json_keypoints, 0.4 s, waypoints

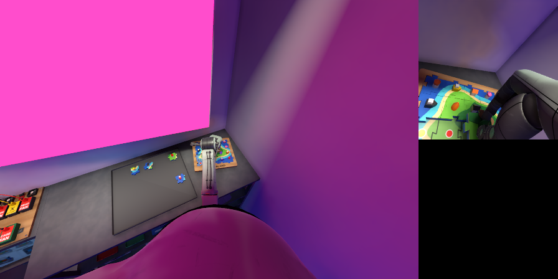R 675 74 91, 5 0 -100, 98 -19 5, 2, tips 20 41 148, 22 69 150, 8 54 76, -14 52 67. Base. Head 9 50. Camera 107 11 868, 64 10 -76, 15 -99 0
{"arm": {"points": [668.8, 74.6, 210.8, 664.2, 76.2, 90.4, 685.7, 72.1, 91.5], "thumb": [19.9, 40.8, 148.2], "index": [22.1, 69.3, 150.2], "middle": [8.4, 54.5, 75.9], "ring": [-13.6, 52.0, 67.3]}, "base": [0.0, 0.0, 0.000], "head": [0.150, 0.868]}

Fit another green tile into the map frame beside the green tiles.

{"arm": {"points": [675.1, 65.8, 184.1, 672.4, 66.6, 63.7, 691.9, 62.1, 64.9], "thumb": [22.9, 51.8, 145.2], "index": [23.6, 58.0, 146.5], "middle": [8.3, 53.6, 76.4], "ring": [-13.6, 52.1, 67.3]}, "base": [0.0, 0.0, -0.001]}
